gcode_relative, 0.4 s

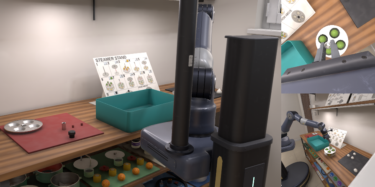R 623 -394 205, 41 -4 -91, -10 -100 0, 16. Base. Camera -816 731 543, 84 -48 -26, -49 -87 3

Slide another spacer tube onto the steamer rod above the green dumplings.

G91 G1 X0.2 Y0.2 Z-16.7 A0.0 B0.0 C0.0 S0.2
